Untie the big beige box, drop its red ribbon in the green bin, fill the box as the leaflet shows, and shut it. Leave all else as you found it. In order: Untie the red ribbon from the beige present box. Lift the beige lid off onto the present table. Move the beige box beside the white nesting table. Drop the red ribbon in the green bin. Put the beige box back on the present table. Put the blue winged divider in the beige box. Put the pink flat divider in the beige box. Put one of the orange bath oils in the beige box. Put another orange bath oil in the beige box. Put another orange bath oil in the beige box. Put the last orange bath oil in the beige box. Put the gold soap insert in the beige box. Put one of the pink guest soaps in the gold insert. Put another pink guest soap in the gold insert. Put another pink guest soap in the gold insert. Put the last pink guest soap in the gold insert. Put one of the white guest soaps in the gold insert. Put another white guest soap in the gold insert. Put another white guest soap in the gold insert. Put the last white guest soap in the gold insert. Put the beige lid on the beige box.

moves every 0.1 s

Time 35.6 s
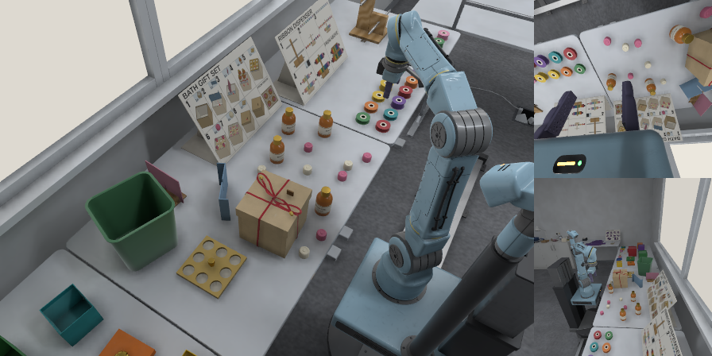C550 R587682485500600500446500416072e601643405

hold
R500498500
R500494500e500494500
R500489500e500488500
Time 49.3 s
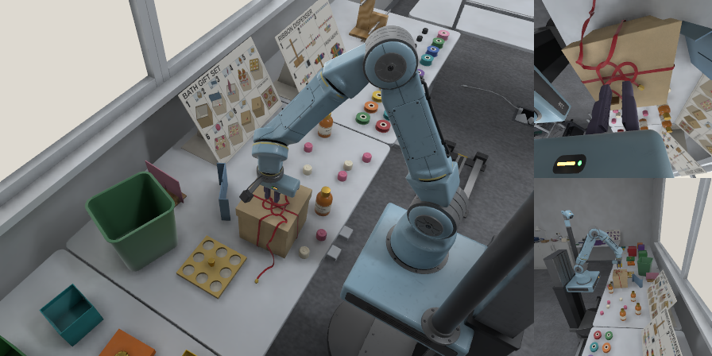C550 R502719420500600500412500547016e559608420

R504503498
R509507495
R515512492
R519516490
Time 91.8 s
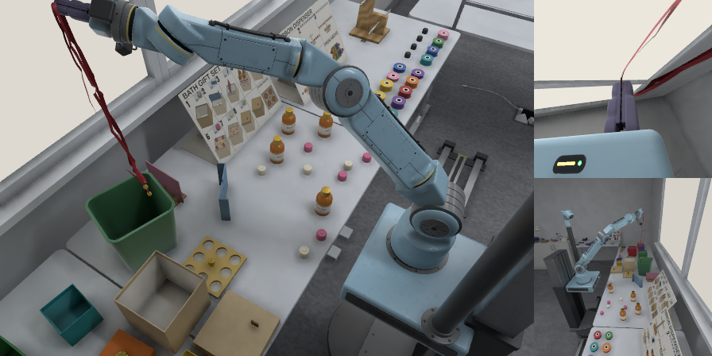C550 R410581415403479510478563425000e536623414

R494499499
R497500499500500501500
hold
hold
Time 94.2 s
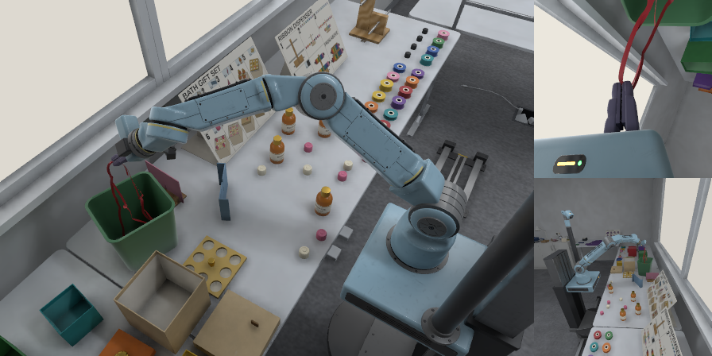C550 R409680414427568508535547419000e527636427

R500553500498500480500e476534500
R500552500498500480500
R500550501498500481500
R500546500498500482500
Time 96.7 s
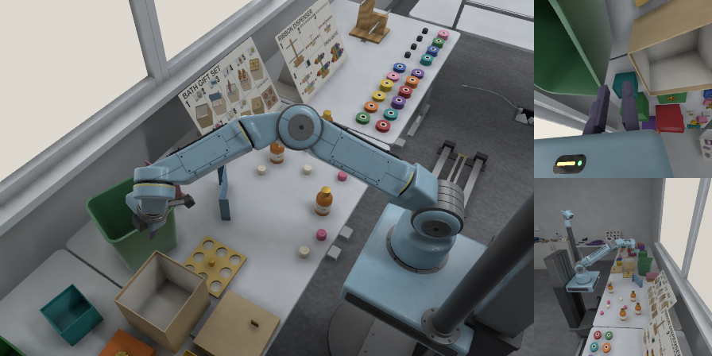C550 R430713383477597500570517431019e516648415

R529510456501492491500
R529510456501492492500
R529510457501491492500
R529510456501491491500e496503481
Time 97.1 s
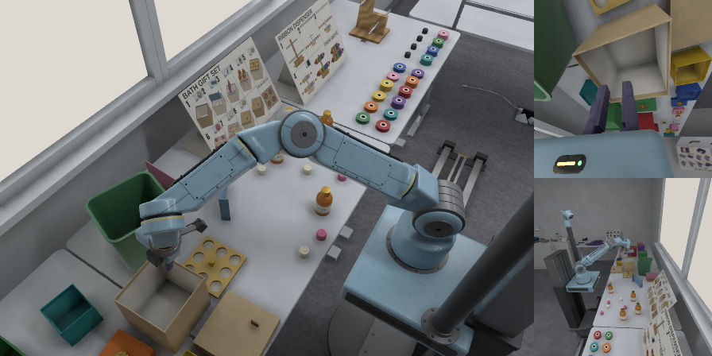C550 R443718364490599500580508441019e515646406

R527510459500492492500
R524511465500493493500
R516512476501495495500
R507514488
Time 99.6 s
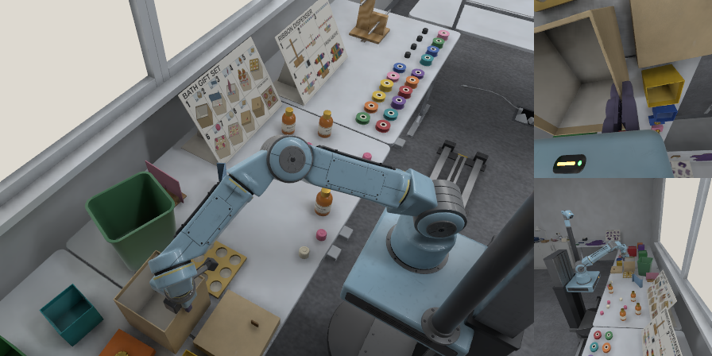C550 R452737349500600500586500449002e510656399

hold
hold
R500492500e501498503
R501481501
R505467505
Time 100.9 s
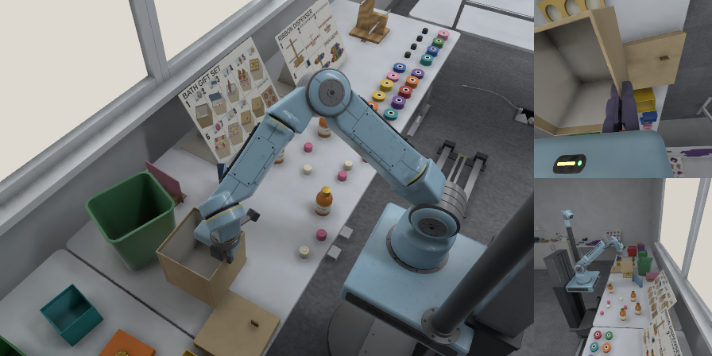C550 R479721375500600500587500451002e531631425

R540501539e533481527
R540500539501499500500e534481525
R540500540
R539500538
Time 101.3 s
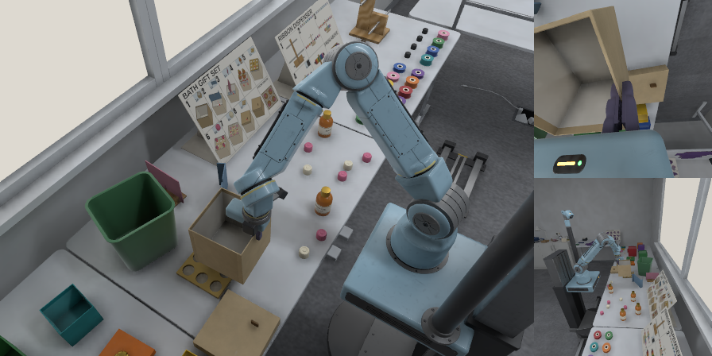C550 R496722392500600500588500452002e546623436

R539501538
R539501539e540487519
R539501539500499500500
R538504537
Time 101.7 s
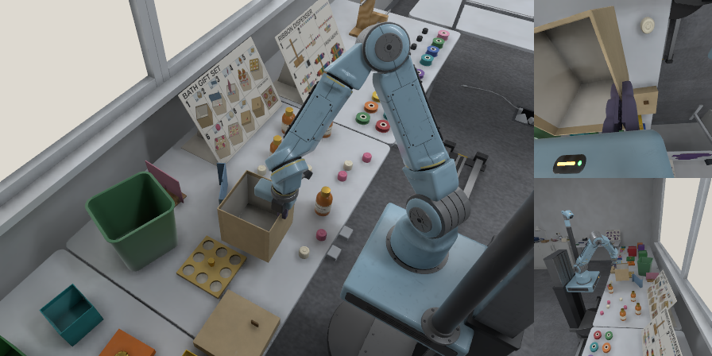C550 R513722409500600499588500452002e564617444

R534511533
R521523521
R508532509
R501528502e479515508
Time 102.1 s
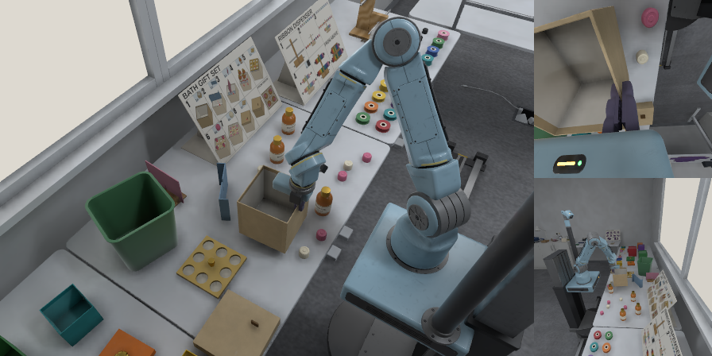C550 R523732419500600499588500453002e567618449

R500517500
R501510500
R500507500
R499504500
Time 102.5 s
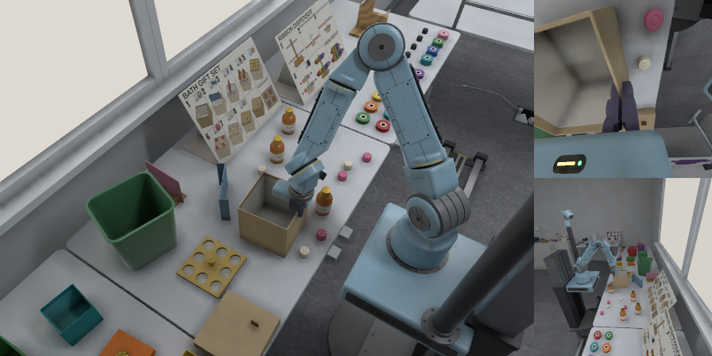C550 R524737419500600500588500453002e562621450

hold
hold
R500503501500500500510
R500503501500500500508
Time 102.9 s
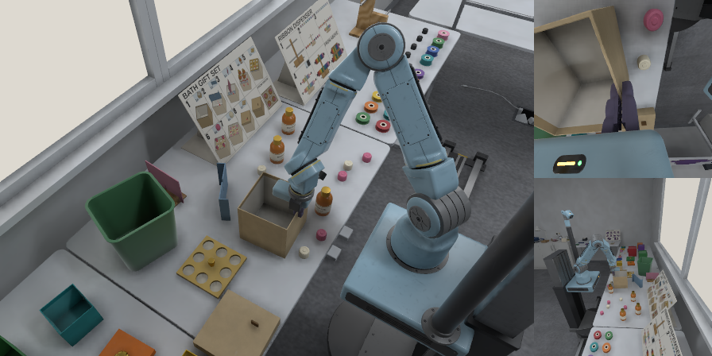C550 R524737419500600499588500453007e562622451

hold
hold
R501496499
R502490498
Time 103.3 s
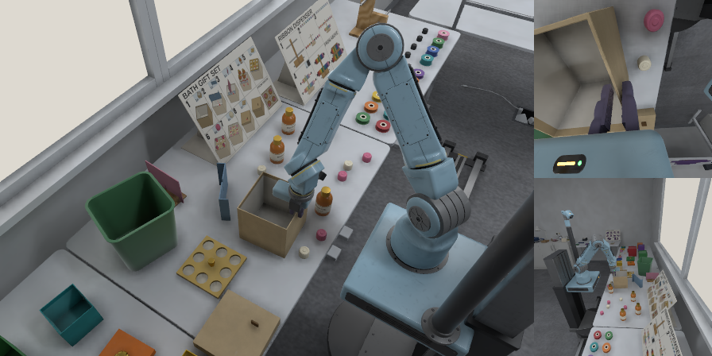C550 R524737419500600499588500453014e562621450

R503479498
R502465500
R496457504500499500504
R488458510e528488497
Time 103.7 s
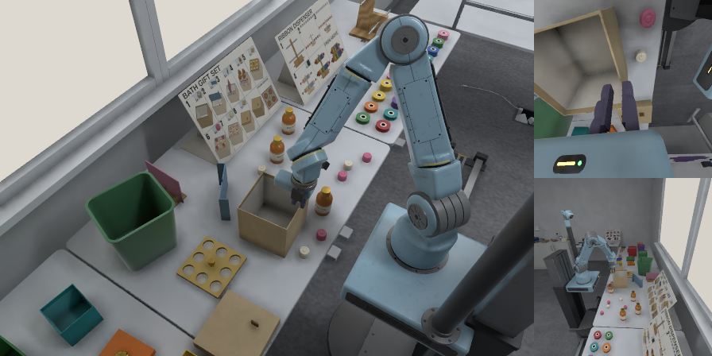C550 R524726419500600500588500453014e573614446

R477471518500496499500e512501507
R467490526500492499500e492515518
R460505529500490500500e479524523
R459512531500491500500
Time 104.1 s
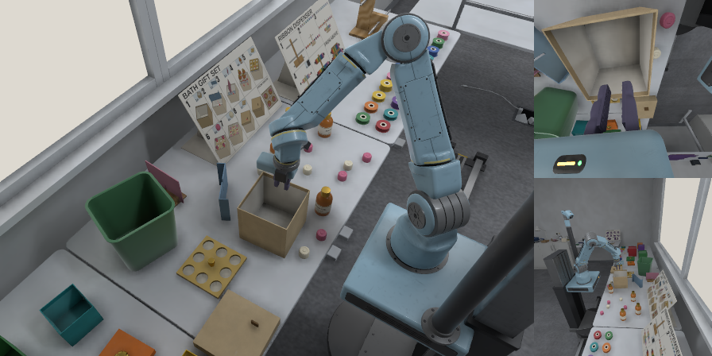C550 R511717429500600500593500462018e573618452

R459514532500491500500
R459514532500491500500
R459514532500491500500
R460514531501491501500e475530514
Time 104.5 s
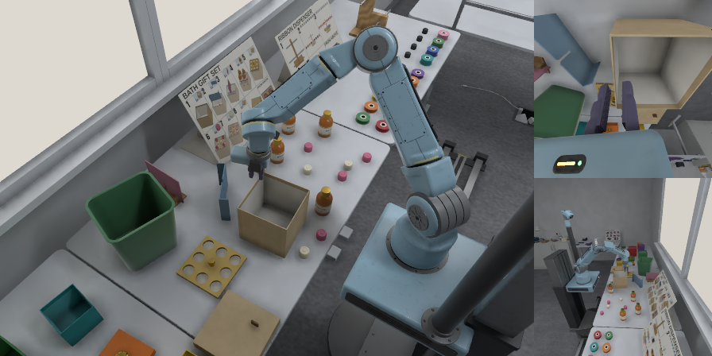C550 R493723443501600499597499475018e561631460

R460514531501491501500e475531512
R460514532500492500500e474532508
R461513530500492500500e473532505
R462513529501491501500
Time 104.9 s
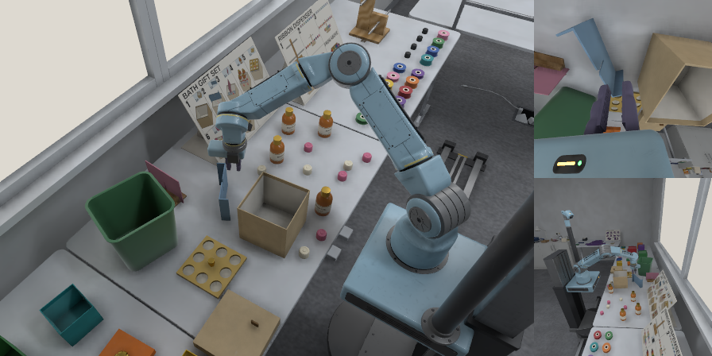C550 R478729455501600499599499486018e550645464

R471515523501493501500
R484516512
R495512504
R498506501
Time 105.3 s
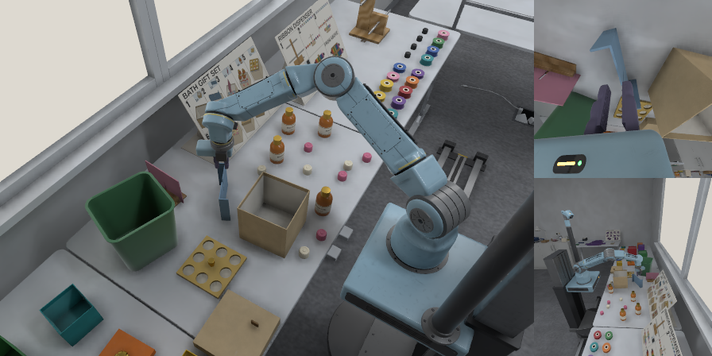C550 R468735462500600500600500494018e543653464

hold
hold
hold
hold
R500508500
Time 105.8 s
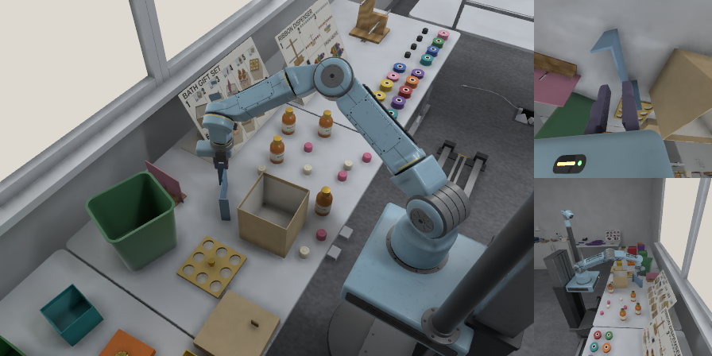C550 R467736463500600500600500494018e543653464

R499516500
R499521500
R499521500
R498515500
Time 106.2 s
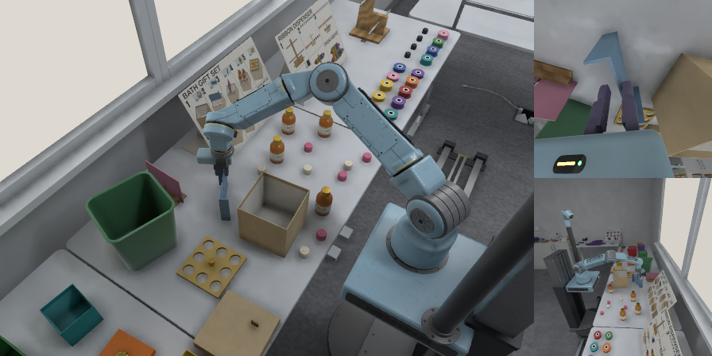C550 R467745462500600500600500494018e541657465

R497509500
hold
hold
R500500500500500500482
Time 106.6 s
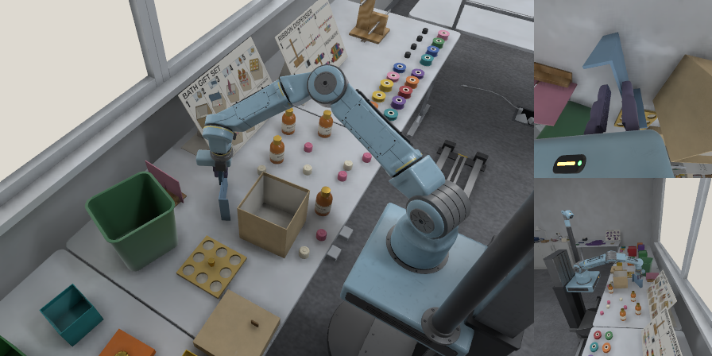C550 R466746463500600500600500494018e540659465

hold
hold
hold
hold
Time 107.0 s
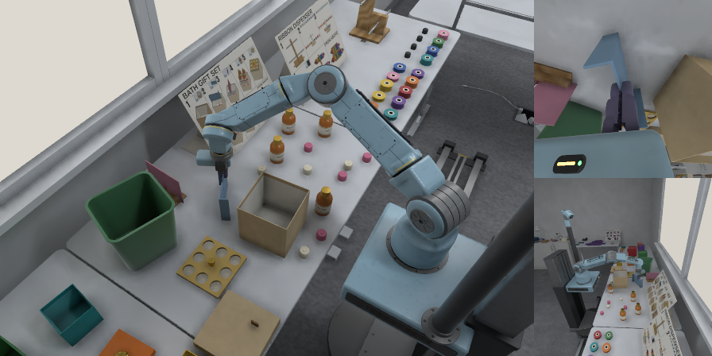C550 R466746463500600500600500494002e540659465

hold
hold
hold
R500491500
R500480500e504491499
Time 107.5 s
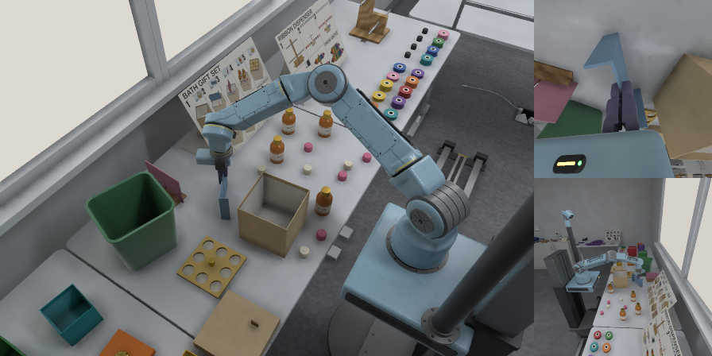C550 R466745463500600500600500494002e540658465

R500465500500502500500e507483497
R500453500500505500500e509475493
R501446500500507500500
R503445499500508500500
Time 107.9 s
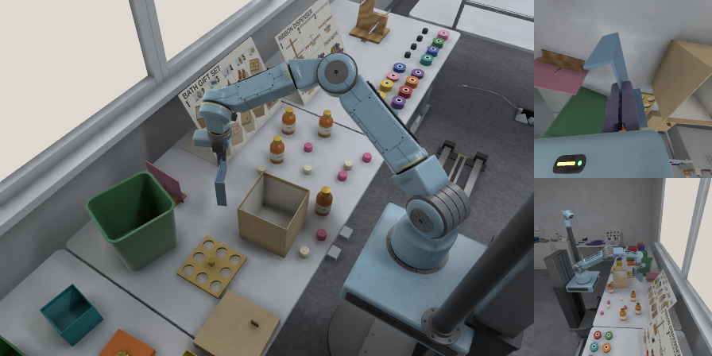C550 R467723463499600500599501486002e544648462

R509447494500508500500
R519452487500509499500
R531463480499510499500e530466492
R539475475499510500500e536467494
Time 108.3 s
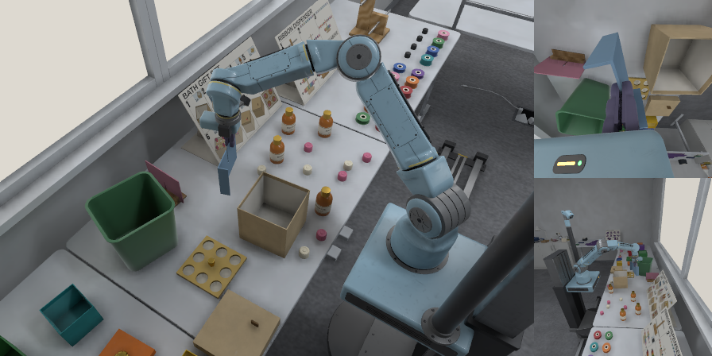C550 R476704456500600500596500472002e553633457

R544483472500509500500e538466491
R546488470500508500500e538467488
R546491470500508500500e537470485
R547493470499508499500
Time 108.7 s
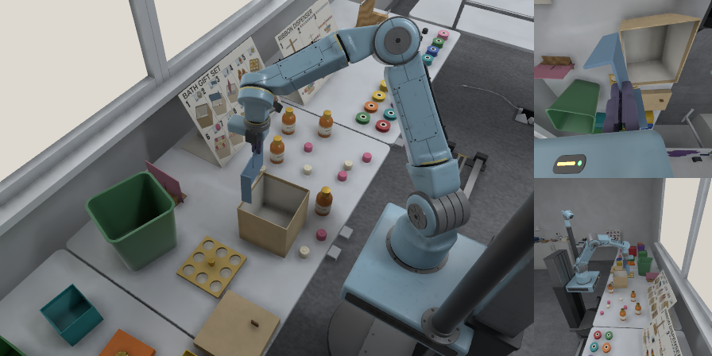C550 R496699443499600501592501460002e570619452

R545497471499508499500
R538504475500507500500
R524512484500505500500
R510516493
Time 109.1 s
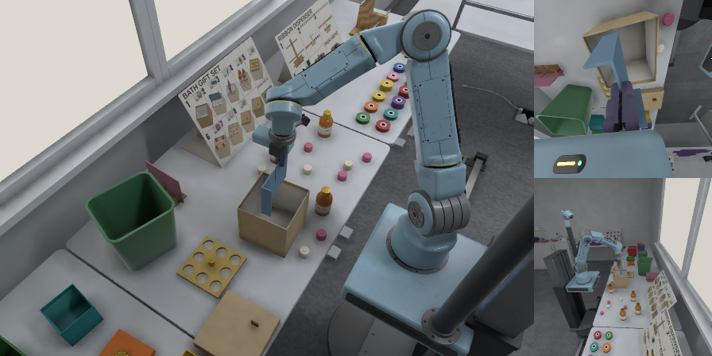C550 R510700434499600501588501453002e581610444

R502512500
R500504500
hold
hold
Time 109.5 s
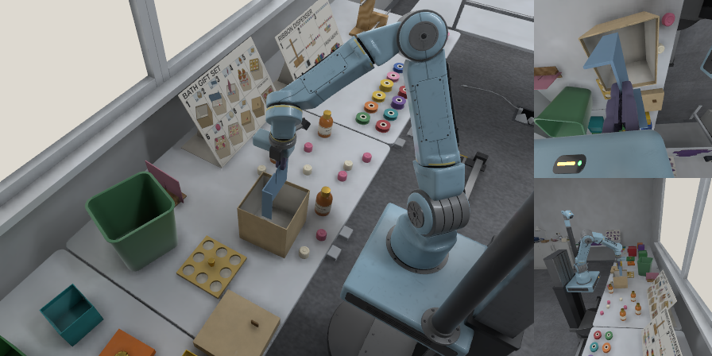C550 R510704434500600500588500452002e580611445

hold
hold
R499503501
R499506502
R499508502
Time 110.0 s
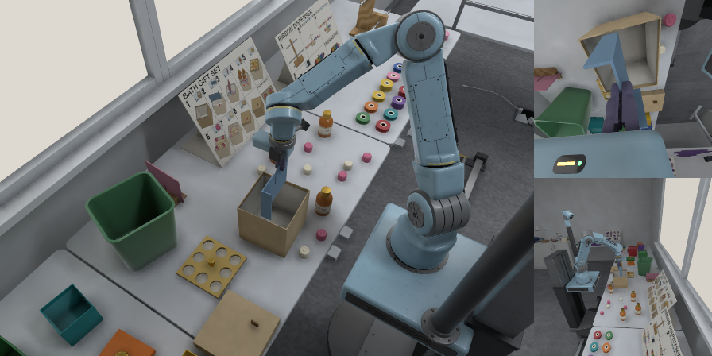C550 R510705435500600500588500452002e579612446

R500508501
R500507500
R500506500
hold
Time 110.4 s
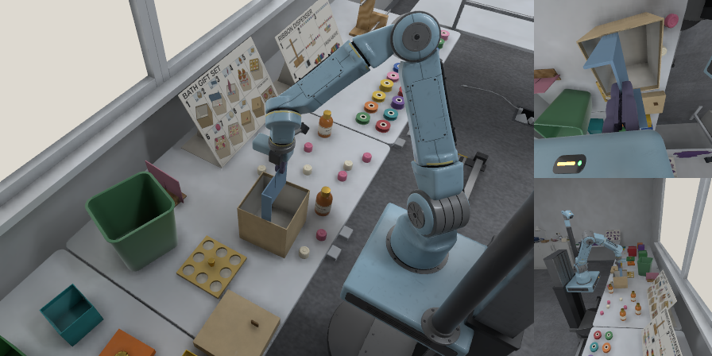C550 R510708435500600500588500452002e578613447

hold
hold
R500508500
R500518500e491509510
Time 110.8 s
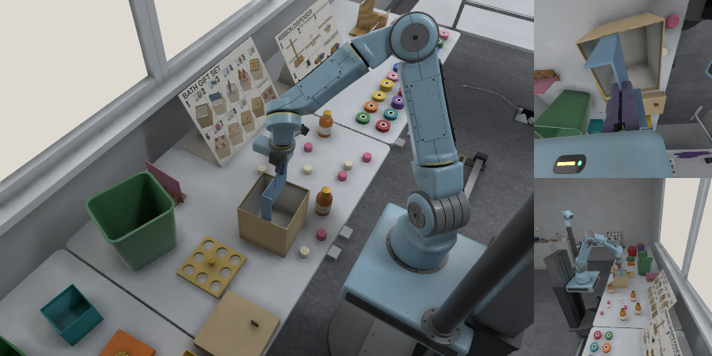C550 R510711435500600500588500452002e577613448

R499529500
R500536501
R500538500
R500537500
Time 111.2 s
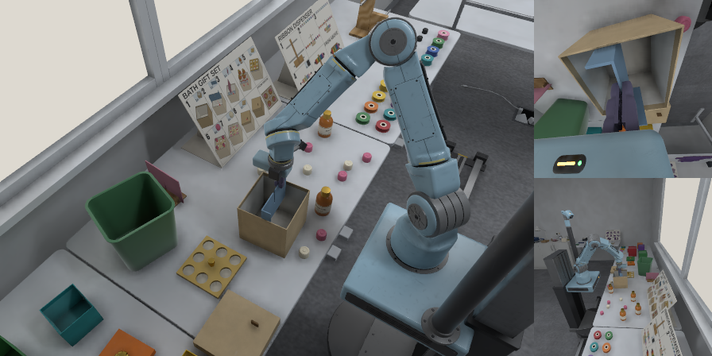C550 R510726435500600500588500452002e569620453

R500537500
R500537500
R500532500e482519509
R500526500
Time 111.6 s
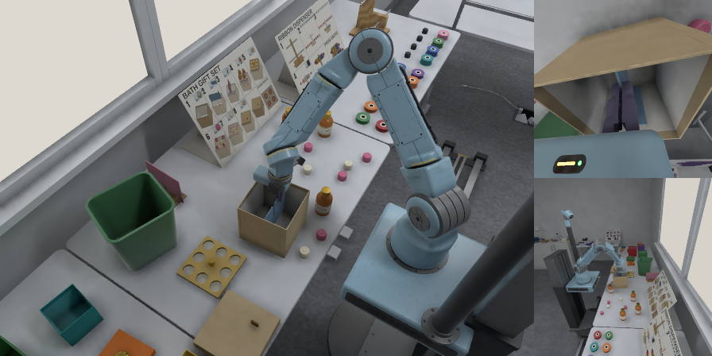C550 R510741435500600500588500452002e560628457

R500517500
R500510500
R500506501
hold
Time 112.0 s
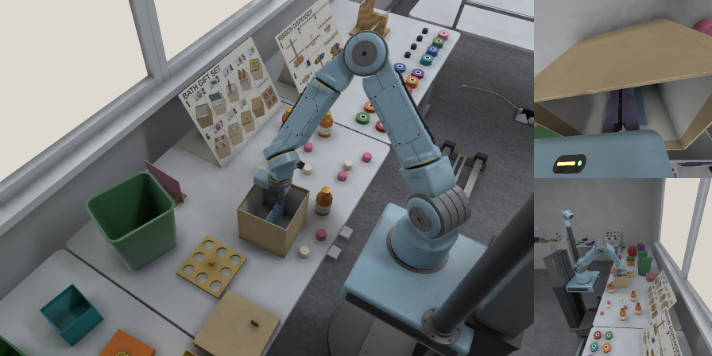C550 R510744435499600500588500452002e558631458

hold
R500504501501500499510
R500503501500500499508
R500500500
